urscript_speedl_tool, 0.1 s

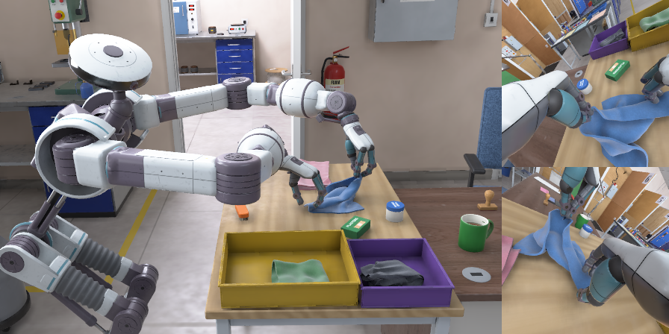R 173 724 1505, 15 98 -8, 85 -17 -49, 42, tips 21 27 153, 29 90 155, 6 89 155. L 351 651 1562, 3 100 -5, -51 5 86, 0, tips 21 -49 153, 33 -56 153, 6 -66 154. Base. Camera 757, -1 37 93, 100 3 0

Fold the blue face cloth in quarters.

speedl(in_tool([-0.002, 0.004, -0.021, 0.00, 0.02, -0.09]), a=5) # right
rq_move(164) # right
set_thumb([0.000, 0.000, 0.000]) # right
set_index([0.000, 0.000, 0.000]) # right
set_middle([0.000, 0.000, 0.000]) # right
speedl(in_tool([0.000, 0.000, 0.000, 0.00, 0.00, 0.00]), a=5) # left
rq_move(255) # left
set_thumb([0.000, 0.000, 0.000]) # left
set_index([0.000, 0.000, 0.000]) # left
set_middle([0.000, 0.000, 0.000]) # left
set_base([0.000, 0.000, 0.00])
